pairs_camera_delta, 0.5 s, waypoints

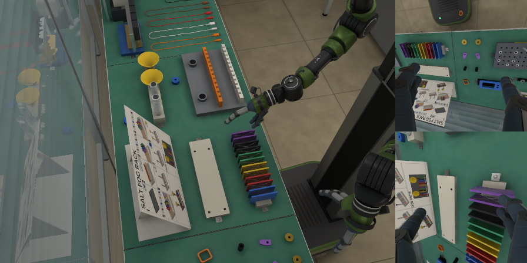R 170 -36 1407, -51 55 66, 81 5 59, 118, tips 0 -68 145, 12 67 146, -12 67 147. L 357 236 960, -18 36 92, 5 93 -35, 126, tips 0 75 145, 12 -74 147, -12 -74 147. Base. Camera 1299, 0 -56 -83

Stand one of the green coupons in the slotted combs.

R: position x=+39 y=+88 z=-16 rotation rx=+8.4 ry=+25.1 rz=-2.5 grip=-1 thumb thumb_x=+0 thumb_y=+0 thumb_z=+0 index index_x=+0 index_y=+0 index_z=+0 middle middle_x=+0 middle_y=+0 middle_z=+0 | L: position x=-1 y=+0 z=+0 | base forward=+0 left=+0 turn_left=+0.0
